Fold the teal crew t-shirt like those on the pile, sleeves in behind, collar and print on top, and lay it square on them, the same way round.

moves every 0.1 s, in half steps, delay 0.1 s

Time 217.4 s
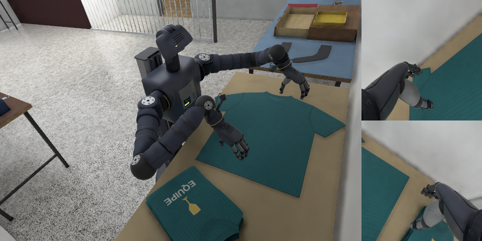C541 R526675401500600500581500441079t515499624i521593626m504595625r488595622l472596607e443655374 L612677481500600500419500559079t515501624i521407626m504405625r488405622l472403606e587669565

R555520486500494500500t500506500i500490500m500488500r500488500l500490502 L552520504500494500500t500494500i500502500m500502500r500507500l500509502
R561524485500494500500t500505500i500495500m500495500r500495500l500494500 L558524504500494500500t501480498i500510499m500506499r500505500l500508501
R563528483t500499500i500500499m500499500r500496500l500496499 L562528505500494498500t500496500i500502500m500502500
R565532483500496498500t500511499i500495499m500498499l500498500 L562530503t501483498i500511499m500508499
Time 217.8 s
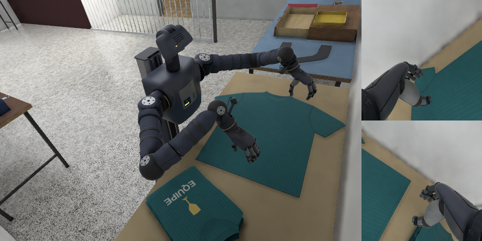C541 R538679398499600500583501444055t515511624i521580626m504582625r488582622l473584610e451658375 L623681482499600500417499555057t515487624i521416626m504414625r488415622l473414609e587671564

R563532485500494498500t500502500i500499500m500497500 L560532501498496500500t499508500i500497500m500501500
R561534485498494498500t500510499i500494500m500496500l500499500 L558532498498494500500t499508500
R559536486498496498500t500498500i500502500m500499500e539510511 L556534498
R559538486e535512511 L554534496500496498500
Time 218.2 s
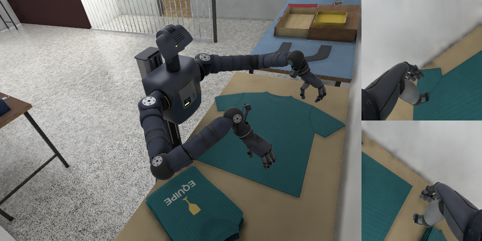C541 R552686394499600500585501448047t515516624i521578625m504579625r488580622l473582609e459661376 L636688482499600500415499552050t515484624i521420625m504418625r488417622l473416609e587673562

R557538486500498498500m500501500e539512513 L554536496
R555540488500496500500 L553536494
R553540488 L551538492
R553542490 L549540490
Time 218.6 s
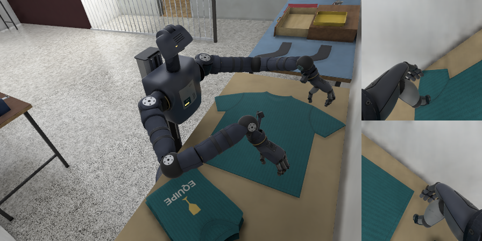C541 R564694391499600500586501450050t515515624i521580625m504579625r488580622l472582609e468664379 L648696481500600500414500551056t515488624i521418625m504418625r488417622l473416609e587675558

R553544490 L547542490500498500500
R551546490 L545544489
R549550490 L545546487
R543550493 L541546487
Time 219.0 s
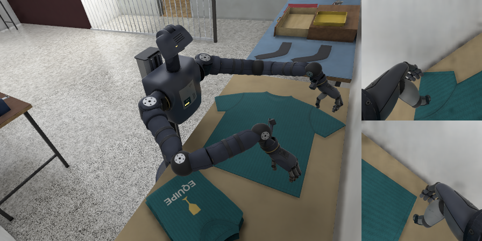C541 R576704389499600500587501450050t515515624i521580625m504579625r488580622l472582609e477668383 L658705479499600500414499550056t515488624i521418625m504418625r488417622l473416609e587676550

R538548495 L535542489
R532540496 L529536490
R524534498 L523530492
R516524497 L517522493
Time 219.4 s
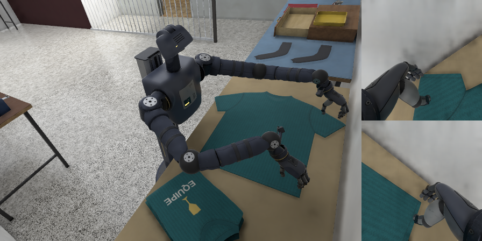C541 R584714388499600500587501450050t515515624i521580625m504579625r488580622l472582609e483672388 L666714476499600500414499550056t515488624i521418625m504418625r488417622l473416609e587677542

R510516499 L510514495500500498500
R506506498
hold
L500500500
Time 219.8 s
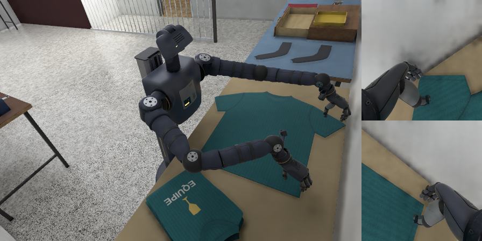C541 R587718387499600500587501450050t515515624i521580625m504579625r488580622l472582609e486674390 L669718475500600500414500550056t515488624i521418625m504418625r488417622l473416609e587677538

hold
hold
R498504498 L502502500
R496508496 L504506500
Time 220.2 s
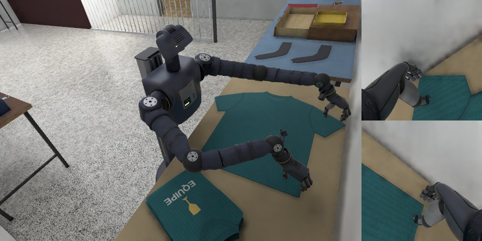C541 R587718387500600500587500450050t515515624i521580625m504579625r488580622l472582609e486674390 L669718475500600500414500550056t515488624i521418625m504418625r488417622l473416609e587677538

R492512493 L506512500
R492516493 L506516502
R492520493e492502495 L506520502
R494520494 L506520500
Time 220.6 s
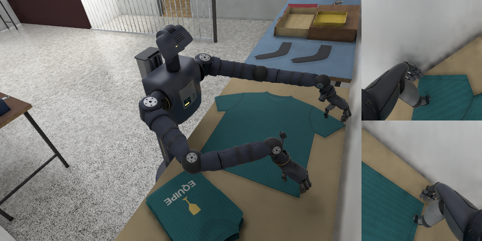C541 R586720386500600500587500450050t515515624i521580625m504579625r488580622l472582609e484675390 L670720475500600500414500550056t515488624i521418625m504418625r488417622l473416609e587677537

R496520494 L506520500
R498522496 L504522500
R498520498 L504522500
R498520500 L502520500
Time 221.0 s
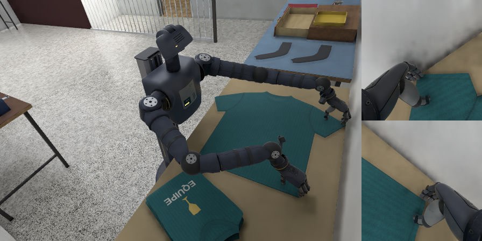C541 R585725385500600500586500450050t515515624i521580625m504579625r488580622l472582609e483676389 L671725475500600500414500550056t515488624i521418625m504418625r488417622l473416609e586678535

R498516500 L500514500
R500510500 L500510500
R500504500
L500502500
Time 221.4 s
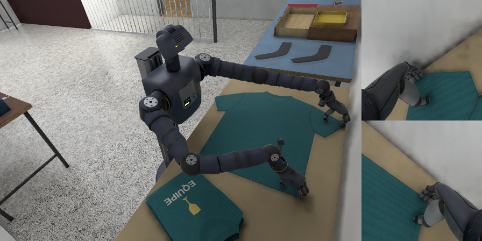C541 R585728385500600500586500450050t515515624i521580625m504579625r488580622l472582609e483678390 L672728475500600500414500550056t515488624i521418625m504418625r488417622l473416609e586679533

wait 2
R500506500t500499501 L500504500m500500501
R500508500 L500508500
R500508500 Li500500501
Lt501500501
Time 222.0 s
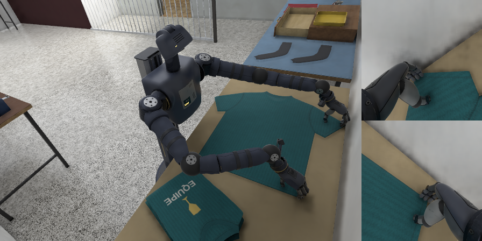C541 R585728385500600500587500450050t515515625i521580625m504579625r488580622l472582609e483678390 L672728475500600500414500550056t515488624i521418625m504418625r488417622l473416609e585679533

Rm500500501
hold
Rt500503500i500496501m500496501r500496500l500495500 Lt500496500i500503500m500504500r500504500l500505500
R498508500t500505500m500495500r500495500l500494500 L498506500i500504500m500505500r500505500l500506500
R496506502i500495500m500494499r500495500l500494500 L496504502t500495500m500505500r500505500l500506500
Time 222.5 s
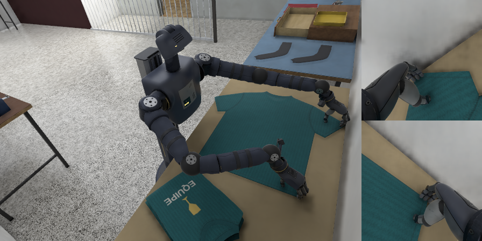C541 R585728385500600500587500450048t515515625i521578625m504578626r488578622l472579609e483678390 L672728475501600500414501550054t515487625i521419626m504419626r488419622l473418609e585679533

R496506502t500505500i500494500m500494500r500495500l500494500 L496504504i500505500m500505500r500505500l500506500
R496506502t500505500i500494500m500495500r500495500l500494500 L496506504t501496500i500506500m500506500r500505500l500506500
R496506502t500505500i500495500m500495500r500495500l500495500 L496506504t500496500i500506500r500505500l500506500
R496506502t500506500i500494500m500495500r500495500l500495500 L496506504t500495500i500507500m500506500r500505500l500505500
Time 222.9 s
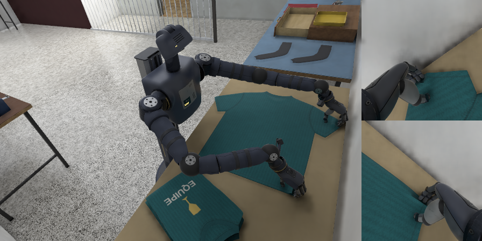C541 R584728385500600500587500450036t515520625i521571626m504571625r488571622l472572609e482678389 L671728476501600500414501550043t515483625i521424626m504426626r488425622l473426609e586680535

R494506502t500506500i500494500m500495500r500495500l500495500 L494506504t500495500i500507500m500506500r500505500l500505500
R494506502t500506500i500494500m500495500r500495500l500495500 L494506504t500495500i500508500m500506500r500505500l500505500
R496506502t500507500i500494500m500495500r500495500l500495500 L496506504t501494500i500508500m500506500r500505500l500505500
R496506502t500507500i500494500m500495500r500495500l500495500 L496506504t501494500i500508500m500506500r500505500l500505500
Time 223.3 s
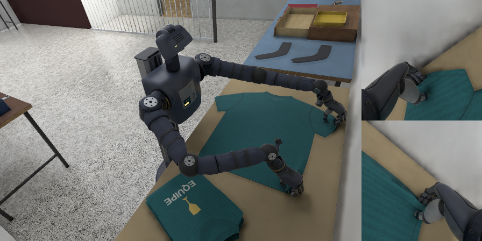C541 R583728386500600500587500450025t515525625i521564626m504565625r488565622l472566609e481679389 L669728476501600500414501550031t514478625i521432626m504433626r488432622l472432609e585681538

R496506502t500507499i500494500m500495500r500495500l500495500 L496506504t500494499i500508499m500506499r500505500l500505500
R494506502t500508499i500493500m500495500r500495500l500495500 L496506506t500494499i500508499m500506499r500505500l500505500
Rt500508500i500493500m500495500r500495500l501495500 L496506506t500494500i500508500m500505500r500505500l500505500e501498514
R496506502t500506500i500493500m500495500r500494500l501495500 L496504504i500506500m500504500r500505500l500505500
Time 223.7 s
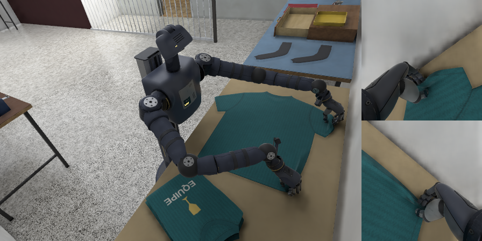C541 R582728387500600500587500450011t515532625i521557626m504559625r488559622l472559609e481679388 L668728477500600500414500550016t515472624i521441626m504440625r488438622l472439609e585682540

R494506502t500506500i500492499m500495500r500494500l500495500 L496504504t500496500i500506499m500504500r500505500l500505500
R494506502t501508499i500492498m500494500r500494500l500495500 L496506504t500494500i500507499m500505500r500505500l500505500
R494506502t500508499i500493498m500494499r500494500l500495500 L496504504t500494500m500505500r500505500l500505500
R496508502t500503499i500496499m500494499r500494500l500495500 L494504504t500494500i500505499m500505500r500505500l500505500
